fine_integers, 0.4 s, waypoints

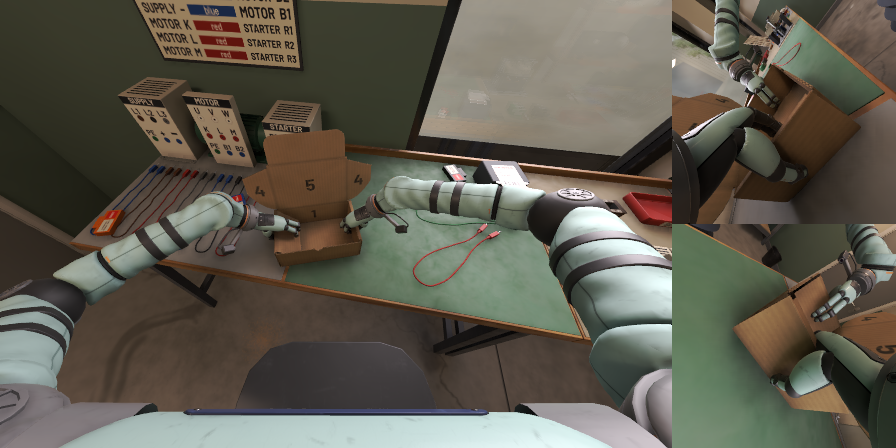R 491 -51 868, 24 5 -97, -19 98 0, 3, tips 12 32 103, 17 47 104, 3 48 103. L 453 148 892, 19 -13 -97, -16 97 -16, 48, tips 14 -11 105, 17 -71 106, 3 -72 105. Base. Head 0 50. Camera 99 0 1431, 59 0 -80, 0 -100 0
49051,-5133,86825,-2718,28850,382,311,1236,3190,10306,1707,4740,10376,266,4782,10338,45283,14759,89247,-2606,29401,-2131,4821,1368,-1066,10488,1719,-7120,10575,339,-7175,10521,0,0,0,11,8743

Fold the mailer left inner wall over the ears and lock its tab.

49095,-5082,86188,-2755,28838,416,0,1755,6236,8516,1642,2982,9500,356,3958,9937,45320,15256,88313,-2756,29119,-434,3859,1294,-1589,10400,1716,-6647,10487,339,-6675,10520,-6,7,3,9,8743
